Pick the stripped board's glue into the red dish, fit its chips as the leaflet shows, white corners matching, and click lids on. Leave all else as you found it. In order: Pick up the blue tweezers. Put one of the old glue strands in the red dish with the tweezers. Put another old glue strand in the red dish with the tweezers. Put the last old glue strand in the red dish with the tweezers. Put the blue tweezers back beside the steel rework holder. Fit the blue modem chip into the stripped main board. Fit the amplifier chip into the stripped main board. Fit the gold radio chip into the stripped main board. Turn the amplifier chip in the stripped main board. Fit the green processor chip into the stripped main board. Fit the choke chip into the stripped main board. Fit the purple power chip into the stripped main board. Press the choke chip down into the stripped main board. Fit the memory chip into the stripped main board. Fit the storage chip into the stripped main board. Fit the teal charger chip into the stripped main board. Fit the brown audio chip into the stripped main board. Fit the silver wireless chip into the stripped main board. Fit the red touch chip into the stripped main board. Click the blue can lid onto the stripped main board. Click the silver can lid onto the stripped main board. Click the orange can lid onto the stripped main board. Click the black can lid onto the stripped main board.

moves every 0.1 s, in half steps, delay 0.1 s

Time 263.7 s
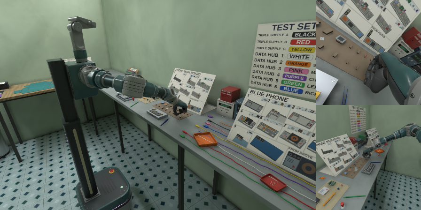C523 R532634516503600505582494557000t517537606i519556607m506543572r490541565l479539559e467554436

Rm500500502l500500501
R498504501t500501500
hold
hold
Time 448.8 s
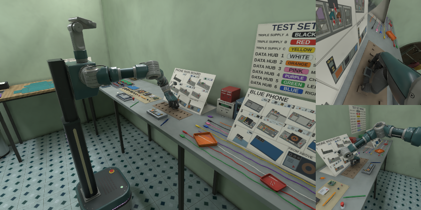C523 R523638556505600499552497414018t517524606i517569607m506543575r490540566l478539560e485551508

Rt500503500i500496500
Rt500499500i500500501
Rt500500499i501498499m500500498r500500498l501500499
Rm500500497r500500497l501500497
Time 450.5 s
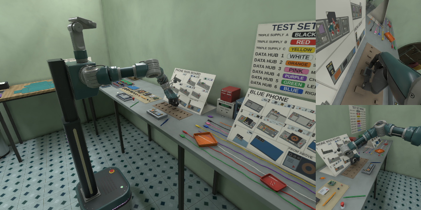C523 R523633556504600499552497414014t517526607i517567608m506543568r490541561l479540556e485548507

R464482480501500497500t499501499i500498500m500500501r499500500
R439490467r500500501
R419498454502498499500m500500502l500500501
R411498447503498498500t500500499r500500501
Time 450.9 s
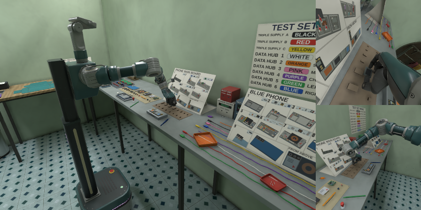C523 R515630551506600500552497414014t517526606i517567608m506543569r490541561l479540556e486545499

R404500444r500500501
R405500446502500499500
R414500450502500499500i500499499
R426500457502498499500m500500501e500494469
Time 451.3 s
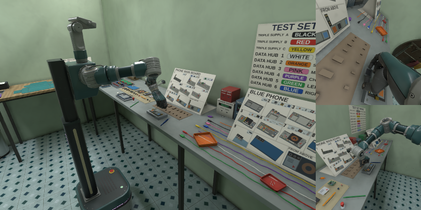C523 R499630541507600502553498415014t517526606i517566608m506543570r490541562l478540556e487544491

R442500468
R458502479501500502500r500500501l501500501
R476508489
R490510495
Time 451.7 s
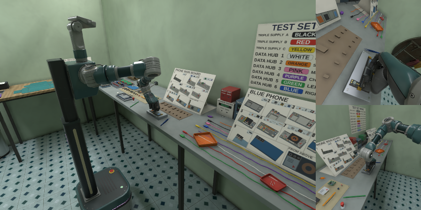C523 R487631534508600504553499415014t517526606i517567608m506543571r490541563l479540557e486544486

R494508499
hold
hold
hold
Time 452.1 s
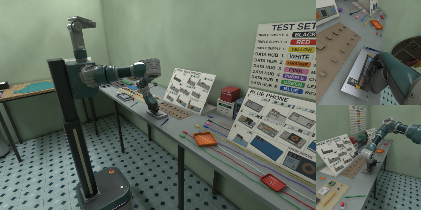C523 R486632534508600504553499415014t517526606i517567608m506543571r490541563l479540557e487544486

R498502501495502496500
R498504504493502493500
R498504504494502494500
hold
Ri500499500
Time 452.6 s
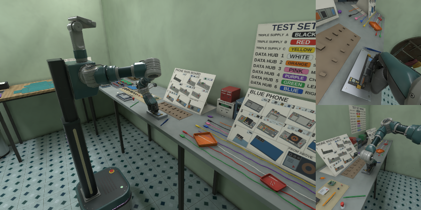C523 R486633534511599500552495415014t517526606i517567608m506543571r490541563l479540557e487545490

Rt500499500i500501500
Rt500498500i500502500
Rt500497500i500503500
Rt500499501m500500501r500500501l500500501
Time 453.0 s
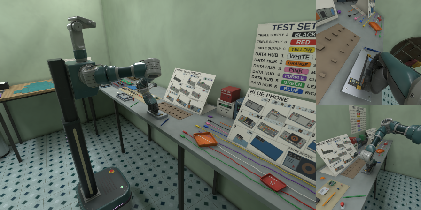C523 R486633534511599500552495415016t517525606i517568608m506543571r490541563l479540557e487545489

Rm500500502r500500502
Rm500500502
Rm500500502l500499501
R497494499498500504500
R497490499496500505500t500503500i500497500r500500501l500499501
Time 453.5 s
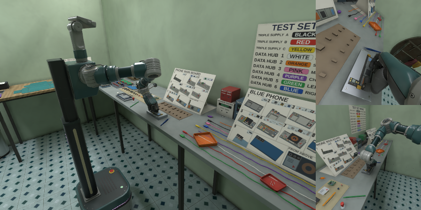C523 R486633534510600500552495415018t517524607i517570608m506543574r490541565l479539559e487545489

R496488500496500505500t500505500i500495500
R493490500496500505500i500495500
Ri501494500
Ri501495500
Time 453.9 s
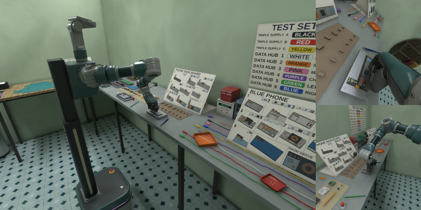C523 R485631534506600497552494415010t517529607i517564608m506543574r490541566l478539559e487544489

Rt500502500
Rt500502500
Rt501503500
Rt501499499i500499499r500500499
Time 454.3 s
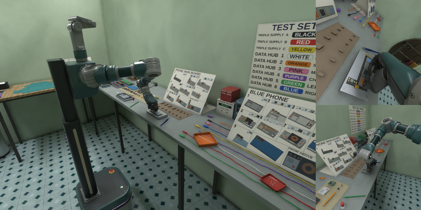C523 R486631534506600497552494415006t517532607i518561608m506543574r490541566l478539559e487544489

Rt500499499m500500499l500501499
R498500501500502500500t500500499m500500501r500499500l501500500
R498504501t500504499i500497499m500500499r500500499l501500499
R498506501500504500500t501507498i501494497m500500497r500500497l500500498
R497508499t501509497i502491496l501500497
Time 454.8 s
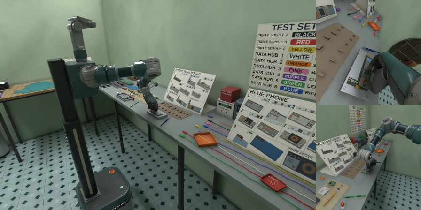C523 R486632534506600497551494414002t518534605i519558607m506543573r490540564l479539558e487545490

R497506499t500499501i500503501m500500502r500500502l500500501
R496506500i499506503m500500502r500500502
R497504502m500500502l500500502
R498502501500496500500m500500501r500500501l500500501
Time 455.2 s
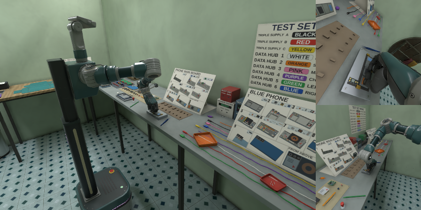C523 R485633534506600497550494414003t518534606i519560608m506543573r490540565l479539559e487545490

R498500501500494500500
R497500499500492500500
R497504499500494500500
R497506499t499500501
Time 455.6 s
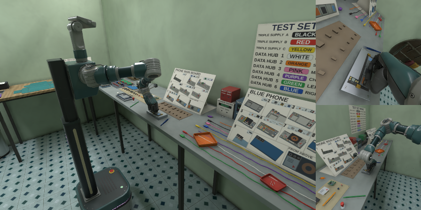C523 R486633534506600497554495416004t518533606i518561608m506543574r490540566l479539559e487545490

R497510499
R497514499
R497516499
Ri499499501
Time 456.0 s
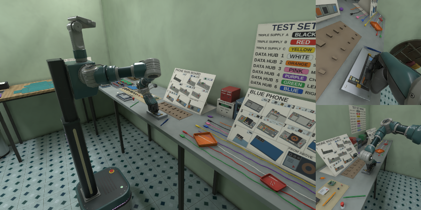C523 R486634534507600498554495416003t517534605i518561607m506543574r490540566l479539559e487546490

Ri499500501
Rt500501501i500497500m500500499r500500499l500500499
R496508498t501504499i501495498m500500497r500500497l500500497
R496500498t501505499i501494498l501500497
R498492497m500500497r500500497
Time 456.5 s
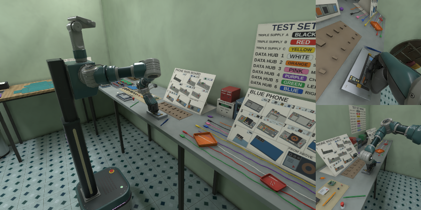C523 R486634534506600498554495416000t518536604i519558606m506543572r490540564l479539558e487546490

R497486499t500502500i500499500m500500497r500500497l501501497
R496482500t499495502i499505502m500500502r500500502l500500503
R496484500m500500502r500500502
R497488499i499504502m500499503l500500503
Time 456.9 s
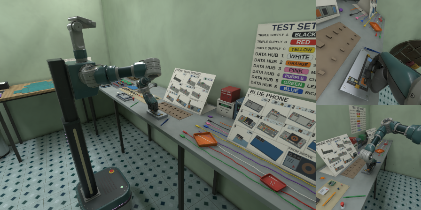C523 R486631534506600497554495416001t517535605i518560607m506543572r491540564l479539558e487544489

Rt500498501m500500502r499500502l500500501
hold
Rm500501501
Rr500500501
R497498502
R497488502
R498474497
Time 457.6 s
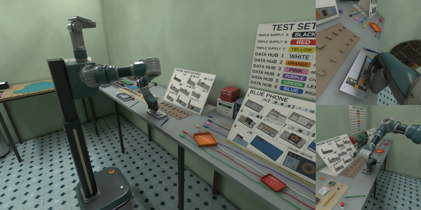C523 R486631534506600497554495416004t517533606i518561608m507543574r490540566l479539559e487544489

R501458476500498500500
R506450449
R511448423
R513454407500498500500t500497500i500503500e471478386
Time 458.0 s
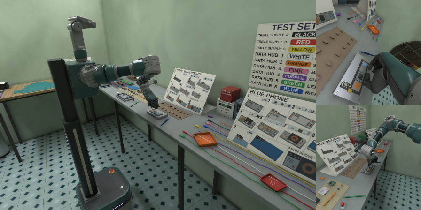C523 R487622527506600498555495417004t517533606i518561608m507543574r490540566l479539559e485539476

R514458402t500492500i499508500
R515458403499496498500t499487501i498513500
R517456402t498487502i498515501
R515460403499498498500t498490502
